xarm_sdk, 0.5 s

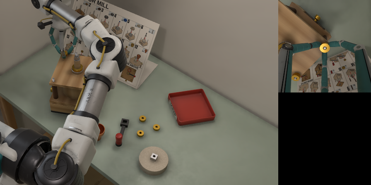R 603 215 181, 0 0 -100, 84 54 0, 23, tips 0 -18 198, 16 10 199, -15 8 198. Camera -316 -581 1272, 61 29 -74, 50 -86 7
arm.set_servo_cartesian([602.5, 215.3, 180.8, -179.9, -0.3, 123.0])
arm.set_gripper_position(110)
arm.move_thumb(0.0, -17.7, 198.3)
arm.move_index(15.7, 10.1, 199.0)
arm.move_middle(-14.7, 8.3, 198.5)

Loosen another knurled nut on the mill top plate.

arm.set_servo_cartesian([602.5, 214.9, 181.3, -180.2, 0.0, 199.1])
arm.set_gripper_position(36)
arm.move_thumb(0.0, -6.7, 195.3)
arm.move_index(-0.3, -0.9, 192.9)
arm.move_middle(1.5, 0.4, 192.5)
